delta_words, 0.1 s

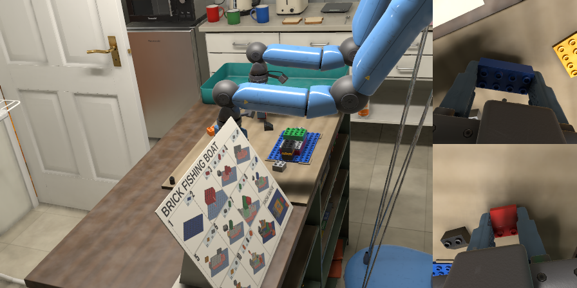R 79 755 1651, 0 100 0, 16 0 99, 31. L -30 728 1246, 0 100 0, -59 0 81, 63. Base. Camera 1657, -5 46 88, 99 11 0

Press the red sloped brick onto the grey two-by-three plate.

R right 13 up 21 near 21 cw 12 close 31 L right 0 close 9 B500500500
